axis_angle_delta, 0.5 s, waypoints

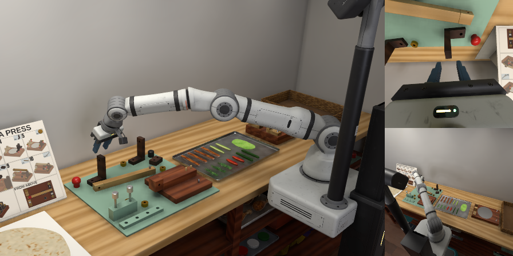R 689 567 150, 50 4 -86, -9 100 -1, 38. Base. Camera -616 1355 890, 66 -64 -40, -69 -73 4

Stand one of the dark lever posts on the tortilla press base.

position: 0.0 0.0 -5.3; rotation: 0.73 0.68 0.00 0.6
base: 0.0 0.0 0.0
